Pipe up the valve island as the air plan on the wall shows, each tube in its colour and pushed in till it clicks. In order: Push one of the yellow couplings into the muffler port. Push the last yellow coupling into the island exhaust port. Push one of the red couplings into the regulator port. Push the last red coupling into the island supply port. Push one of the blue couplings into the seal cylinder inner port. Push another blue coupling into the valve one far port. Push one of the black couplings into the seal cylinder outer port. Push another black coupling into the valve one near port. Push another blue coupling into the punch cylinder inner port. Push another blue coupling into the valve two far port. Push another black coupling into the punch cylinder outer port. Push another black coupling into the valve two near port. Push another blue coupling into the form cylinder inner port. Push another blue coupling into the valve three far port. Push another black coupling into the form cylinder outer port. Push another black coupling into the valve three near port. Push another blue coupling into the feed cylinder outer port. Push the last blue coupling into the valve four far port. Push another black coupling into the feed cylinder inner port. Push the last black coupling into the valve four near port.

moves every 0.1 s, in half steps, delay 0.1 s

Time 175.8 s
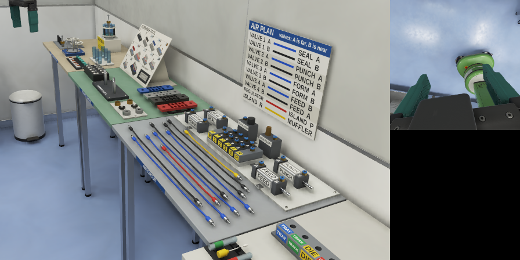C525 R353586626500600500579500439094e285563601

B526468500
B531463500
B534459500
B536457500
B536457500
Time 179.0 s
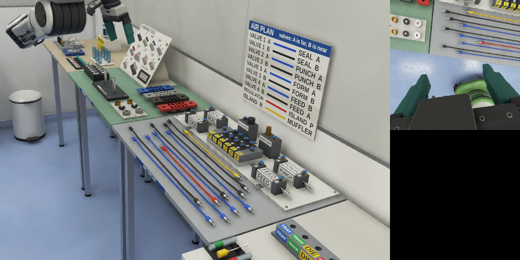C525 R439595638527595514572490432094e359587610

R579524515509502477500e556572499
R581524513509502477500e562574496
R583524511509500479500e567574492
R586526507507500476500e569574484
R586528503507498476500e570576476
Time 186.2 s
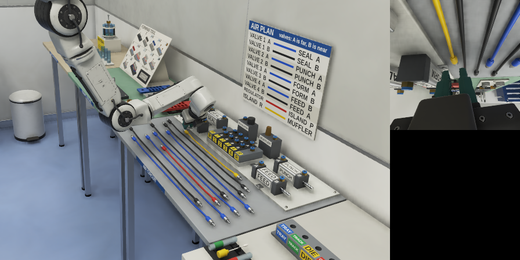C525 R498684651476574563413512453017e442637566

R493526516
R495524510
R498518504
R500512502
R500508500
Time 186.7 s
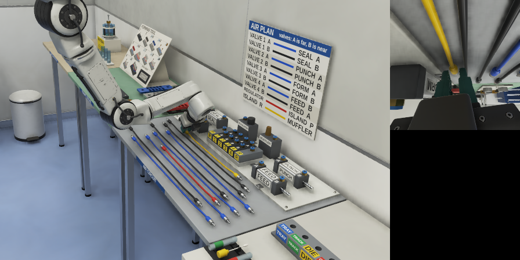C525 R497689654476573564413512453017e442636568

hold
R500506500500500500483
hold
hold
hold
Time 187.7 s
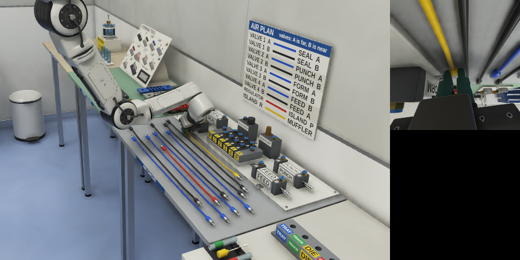C525 R497690654476573564413512453012e442636568

hold
hold
R500478496498498496500
R504452492497494490500
R509432479491486479500
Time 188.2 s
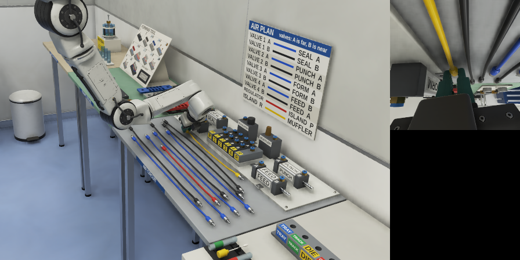C525 R498685653477575562414515451012e442637567

R516424465488478469500
R521426455486472463500
R525434447484470461500
R530442442482470459500
R532446438483470457500
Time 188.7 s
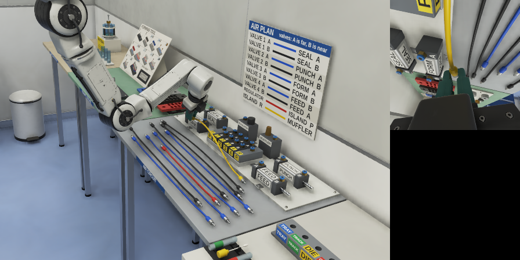C525 R503669643489586550433531432012e442637566

R534452434485470457500e505506478
R536458430484470459500
R537466426482470459500
R537470426482470459500
R541474424484470459500
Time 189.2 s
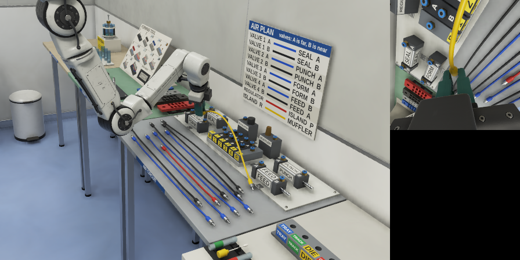C525 R513657623515592536473538412012e441640559

R543480424485470457500
R545486423483470457500
R547492423483472457500
R555496425485472457500
R564500432484470459500
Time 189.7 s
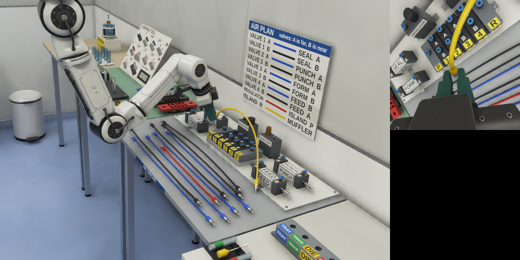C525 R524653604539587530508530405012e437642553

R582504441484470459500
R599506456484472459500
R615508481486476463500
R626508508490480469500
R629510528493484478500
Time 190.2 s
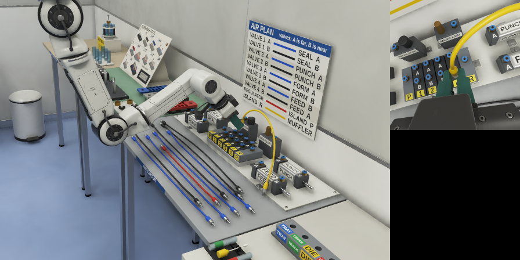C525 R553655594560573532540507409012e442641550

R622510539495488484500
R606512542497492488500
R586514541498496492500
R562516534498498496500e553462515
R541518524
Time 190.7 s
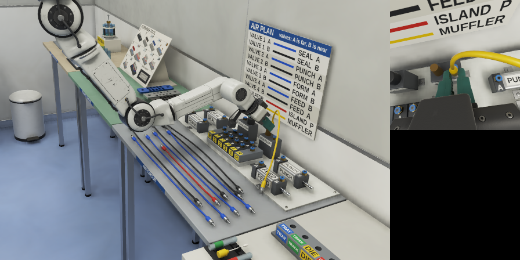C525 R577659603565568534547500412012e459632555

R521512513
hold
hold
hold
hold
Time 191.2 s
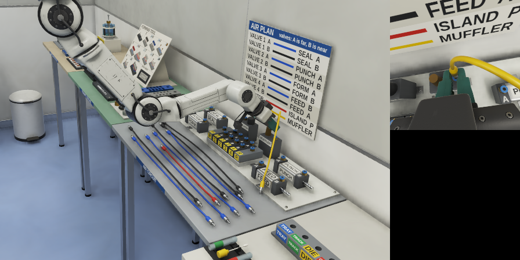C525 R581661605565568534547499412012e464628556

hold
hold
hold
hold
hold
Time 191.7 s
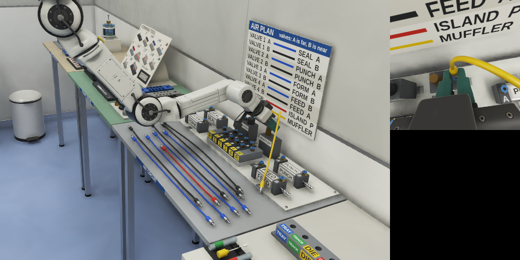C525 R581661605565568534547500412012e464628557

hold
R500506502500500498500
R500512502
R498512502500498498500
R498508500
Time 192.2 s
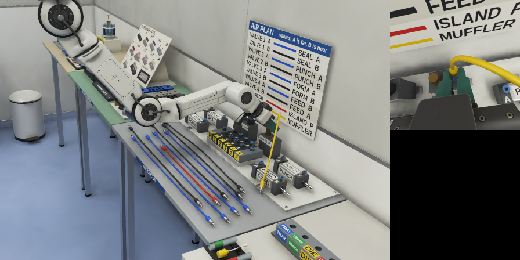C525 R581663606566567535547499412012e464628557

R500508500
R500508500
R500508500
R498508500
R498508500
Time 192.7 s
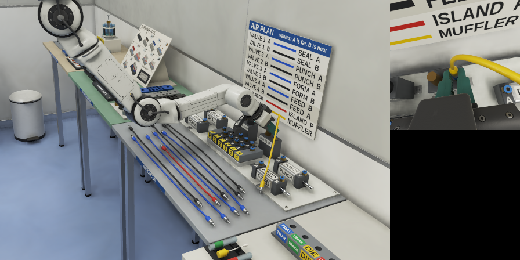C525 R581664606566566535548499412012e463628556

hold
hold
hold
hold
R498514500498500504500
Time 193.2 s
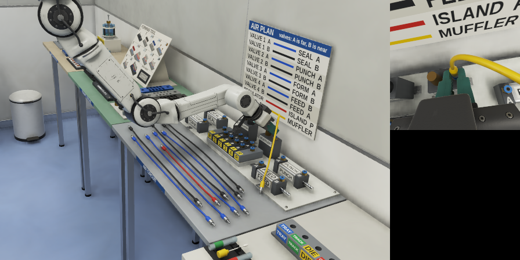C525 R581665606566566535548499412012e463629556

R498520500498500506500
R496526498498500508500
R496530498
R494530498
R494536498496502508500
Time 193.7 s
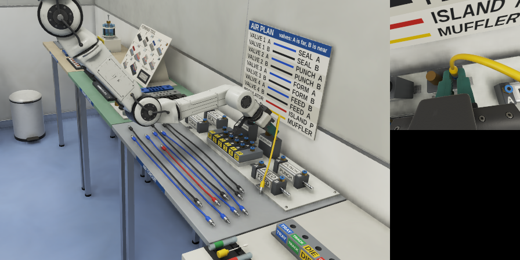C525 R581666606566567535548499412012e463628557

R494540498
R494542498495500510500
R492546498
R492548498
hold
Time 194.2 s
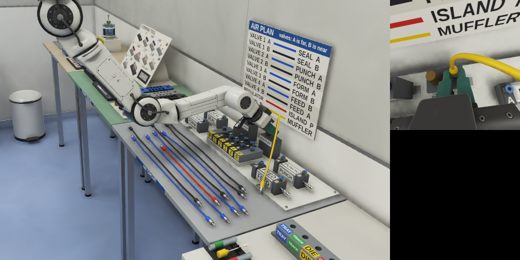C525 R581666606566566535547499412012e463628557

hold
R494528498495500510500
R496516498498500506500
R498506500498500504500
R500500500498500502500
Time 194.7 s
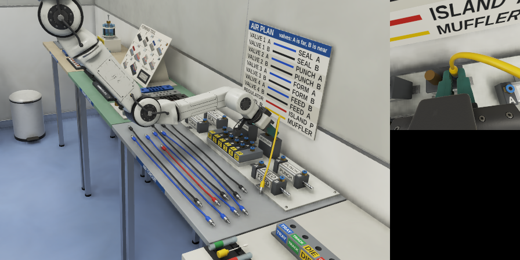C525 R581667606566567535547499412012e463629557

R500498500
R500496500
hold
hold
R500496500500500500500
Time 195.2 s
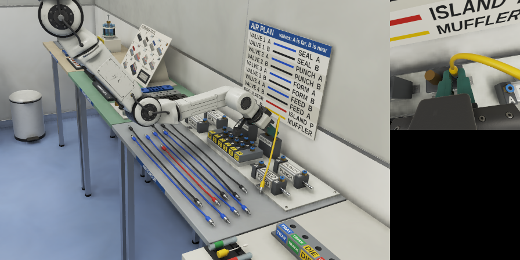C525 R581667606565567534547499412012e463628557

hold
R500496500500500500510
R500498500500500500508
hold
hold
